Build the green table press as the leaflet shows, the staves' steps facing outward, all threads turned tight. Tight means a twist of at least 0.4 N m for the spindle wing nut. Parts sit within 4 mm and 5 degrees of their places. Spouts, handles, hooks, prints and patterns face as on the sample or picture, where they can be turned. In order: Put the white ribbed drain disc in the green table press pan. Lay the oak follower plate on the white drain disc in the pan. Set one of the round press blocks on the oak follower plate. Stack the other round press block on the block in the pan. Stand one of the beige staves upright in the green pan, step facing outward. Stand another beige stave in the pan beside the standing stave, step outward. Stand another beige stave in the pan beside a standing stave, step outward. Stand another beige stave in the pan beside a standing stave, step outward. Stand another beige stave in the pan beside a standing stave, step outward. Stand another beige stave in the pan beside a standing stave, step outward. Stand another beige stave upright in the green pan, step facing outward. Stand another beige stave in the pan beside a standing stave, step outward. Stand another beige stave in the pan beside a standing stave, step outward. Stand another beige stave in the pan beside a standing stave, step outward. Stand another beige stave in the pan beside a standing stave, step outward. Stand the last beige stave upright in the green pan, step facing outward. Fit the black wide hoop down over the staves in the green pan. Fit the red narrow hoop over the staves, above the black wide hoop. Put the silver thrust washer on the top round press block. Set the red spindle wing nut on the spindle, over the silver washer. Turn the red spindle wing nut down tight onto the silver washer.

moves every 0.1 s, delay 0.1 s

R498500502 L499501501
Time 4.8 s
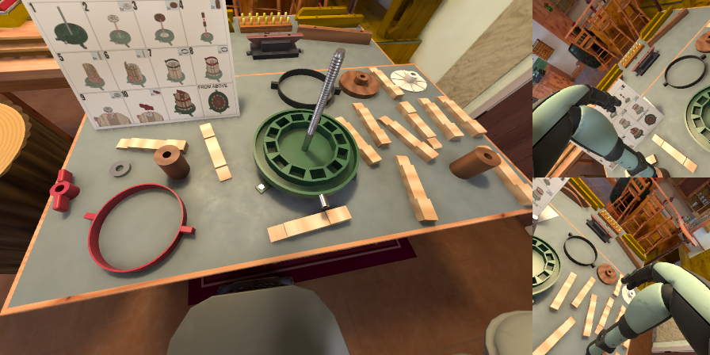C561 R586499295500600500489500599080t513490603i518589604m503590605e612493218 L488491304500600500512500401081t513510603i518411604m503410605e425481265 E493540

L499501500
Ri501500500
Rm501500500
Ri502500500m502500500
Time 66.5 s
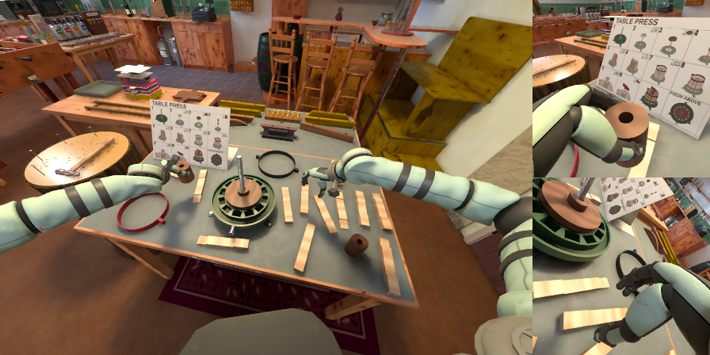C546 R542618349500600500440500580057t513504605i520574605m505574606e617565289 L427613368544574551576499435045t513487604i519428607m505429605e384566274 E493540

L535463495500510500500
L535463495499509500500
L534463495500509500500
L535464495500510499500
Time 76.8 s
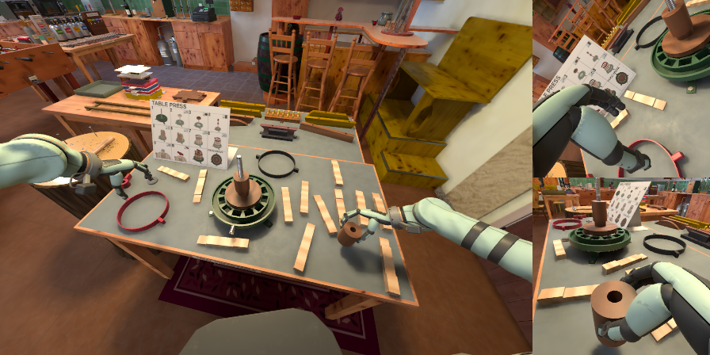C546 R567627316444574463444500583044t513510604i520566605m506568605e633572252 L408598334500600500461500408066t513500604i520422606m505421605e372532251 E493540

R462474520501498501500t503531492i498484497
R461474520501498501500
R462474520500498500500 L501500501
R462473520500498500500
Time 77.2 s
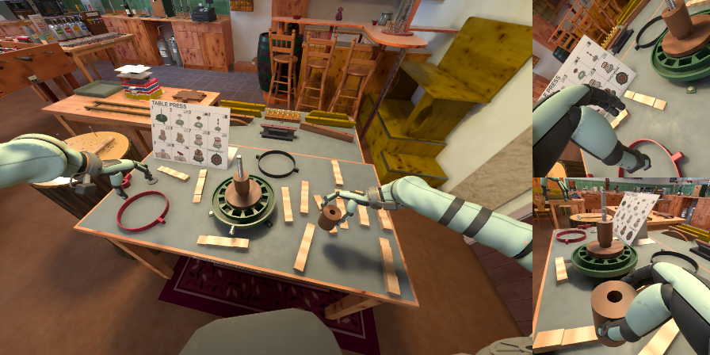C546 R549615324445574461441499581044t513510604i520566605m506568605e630571264 L408598333500600500461500408066t513500604i520422606m505421605e372532251 E493540

R463472520
R463472519500499501500
R464471519500498501500
R465470519500498500500
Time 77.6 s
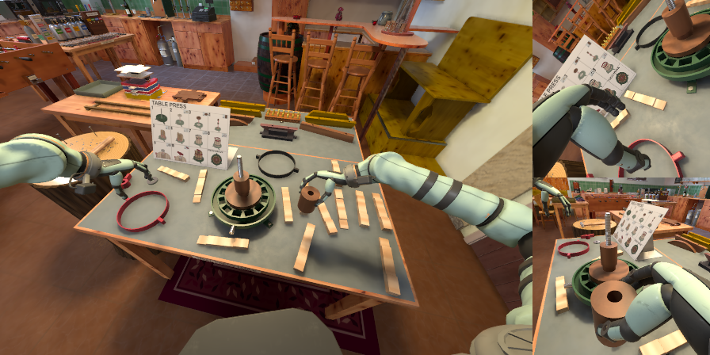C546 R532603332446574459439499579044t513510604i520566605m506568605e623570279 L408598333500600500461500408066t513500604i520422606m505421605e372532251 E493540

R465469519
R465468519501499500500
R465469519501498501500
R465469519500498501500
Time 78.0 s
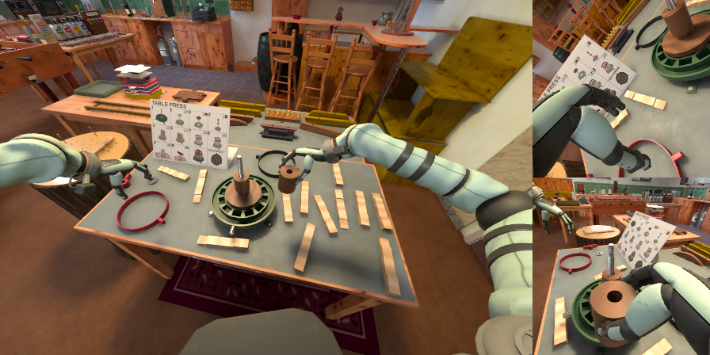C546 R516588340448574458437499577044t513510604i520566605m506568605e613567293 L408598333500600500461500408066t513500604i520422606m505421605e372532251 E493540

R464470519500499500500
R463472519500499500500
R462475520500498500500
R462483520
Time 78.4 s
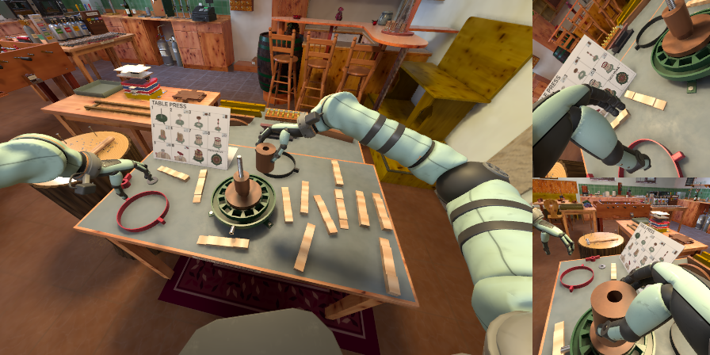C546 R499575347449574456434500575044t513510604i520566605m506568605e598561306 L408598333500600500461500408066t513500604i520422606m505421605e372532250 E493540

R464490519500499500500
R471497516
R479502513
R488505509
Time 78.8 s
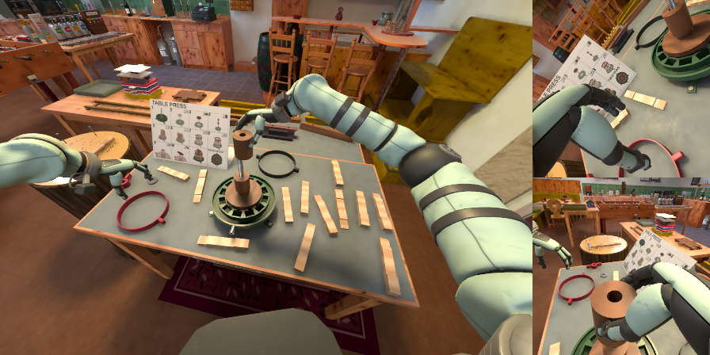C546 R484571354450574455433500574044t513510604i520566605m506568605e581558314 L408598333500600500461500408066t513500604i520422606m505421605e373532250 E493540

R495506505500500500500
Rt504531492m499483495
hold
R501501502
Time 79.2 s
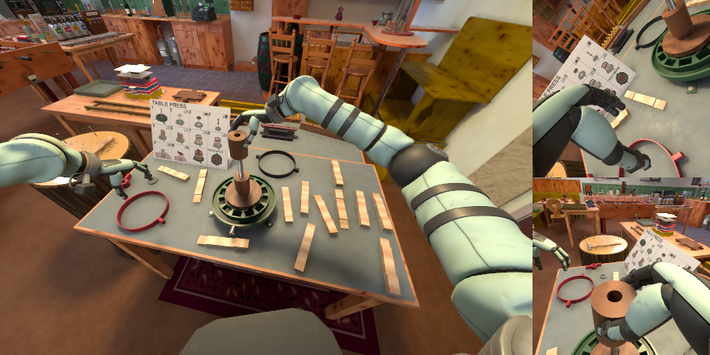C546 R481573356450574455433500574044t514510605i520566605m505567605e577558315 L408598333500600500461500408066t513500604i520422606m505421605e372532250 E493540

hold
R501501502
Rt500531492
R501501502501500501500
R501503503503500501500
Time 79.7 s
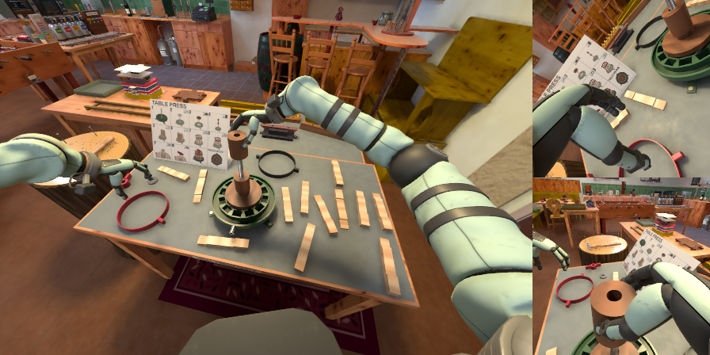C546 R481573356450574455433500574044t516510605i520566605m505567605e577559315 L408598333500600500461500408066t513500604i520422606m505421605e373532250 E493540

R501504503504500501500
R501504502
R501506501
R501509502
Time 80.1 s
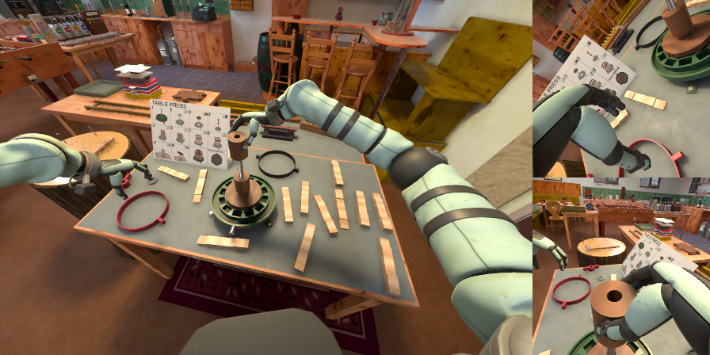C546 R481574356449575458433496574044t515510605i520566605m505567605e577560315 L408598333500600500461500408066t513500604i520422606m505421605e372532250 E493540

R501513502
R501518502
R501525502e497508499
R501533502e497512498
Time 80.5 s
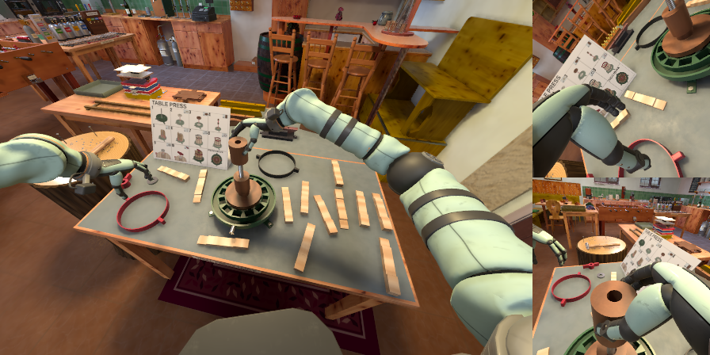C546 R481580356449575458433496574044t515509605i520566605m505567605e577564314 L408598333500600500461500408066t513500604i520422606m505421605e372532250 E493540

R501535502t500531492
R501530502
R501522501
R501513502
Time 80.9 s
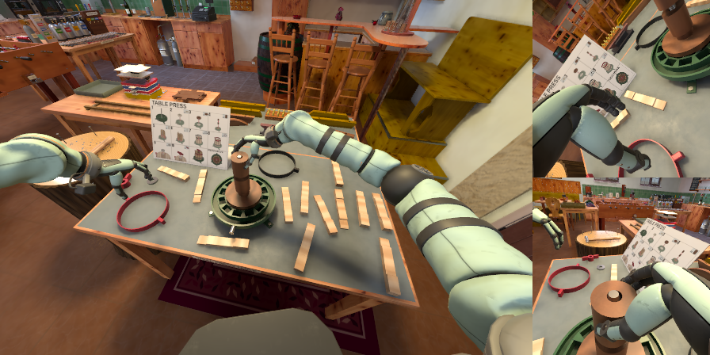C546 R481594356449575458433496574044t514509604i520566605m505567605e577571312 L408598333500600500461500408066t513500604i520422606m505421605e372532250 E493540

R501507502
hold
hold
hold
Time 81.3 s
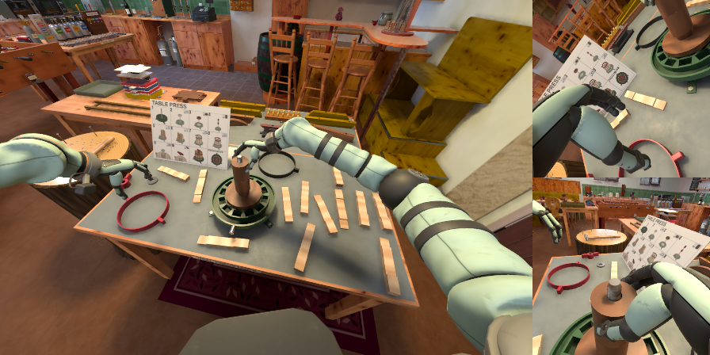C546 R481597356449575458433496574044t514509604i520566605m505567605e577573312 L408598333500600500461500408066t513500604i520422606m505421605e372532251 E493540

R502502502t499516498i500492499m500492498
R502502503t499500500i500499500m500499500
Rt500499500i500501500m500501500
Rt500499500i500502500m500502500
R504500504t500499500i500502500m500502500
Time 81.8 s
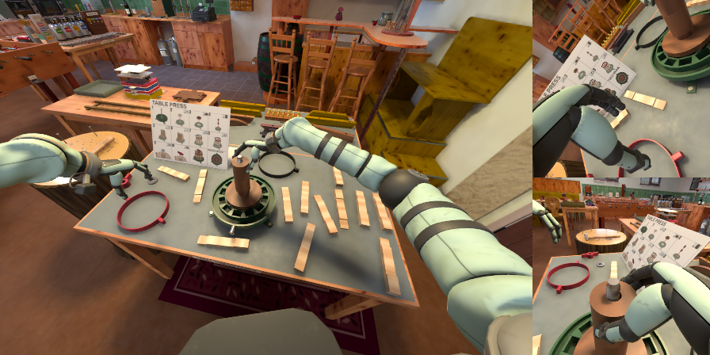C546 R481597357449575458433496574048t515507604i520567605m505568605e577573312 L408598333500600500461500408066t513500604i520422606m505421605e373532251 E493540

R508498506t500498500i500503500m500503500
R513494509t499493500i500508500m500508500
R519491511t498492500i500510500m500510500
R528491509502500502500t498494500m500507500
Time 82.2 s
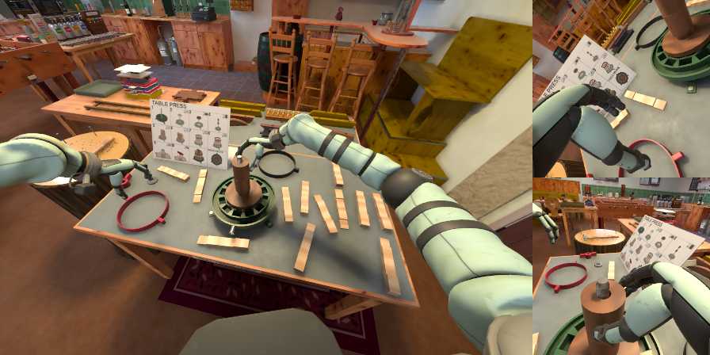C546 R485595359449575458433496574057t514503605i520573606m505574605e578572312 L408598333500600500461500408066t513500604i520422606m505421605e373532250 E493540

R536491504503500503500t499498500i500504500
R542493494504500505500
R546494486505500506500
R549495480506501506500
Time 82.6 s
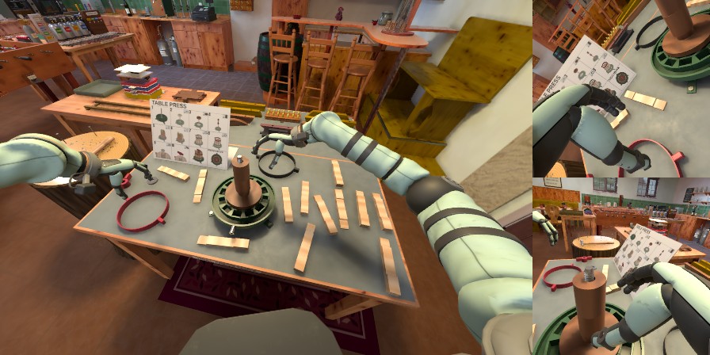C546 R501592358445575463434488574067t513499605i520579605m505579605e590573307 L408598333500600500461500408066t513500604i520422606m505421605e373532250 E493540

R550496477506501506500
R549497475506500505500
R548498474506500504500
R547498473507501504500
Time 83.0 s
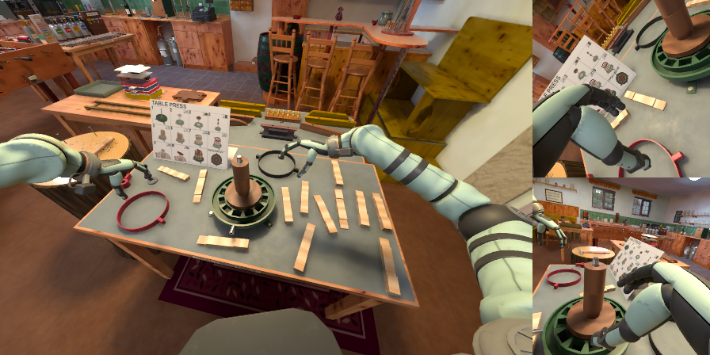C546 R522589347438574472437475573067t513499605i520579606m505579605e610575292 L408598333500600500461500408066t513500604i520422606m505421605e372532250 E493540

R547499471506501503500
R546500469506501502500
R544500469506501501500
R543500467506501500500
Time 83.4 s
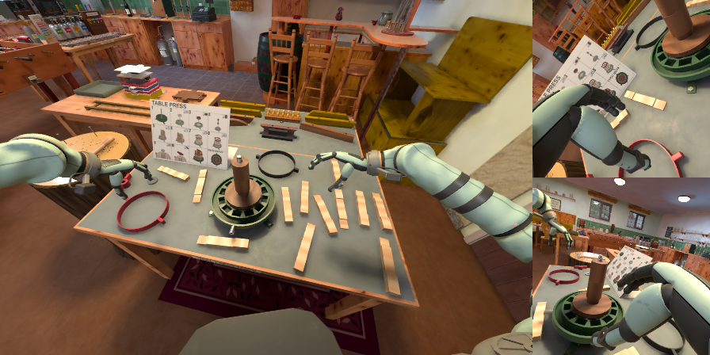C546 R542588334435574482440465572067t513499605i520579606m505579605e626574271 L408598333500600500461500408066t513500604i520422606m505421605e372532251 E493540

R542501465506501499500
R541502464506502498500
R539502463506502497500
R537503461506502496500
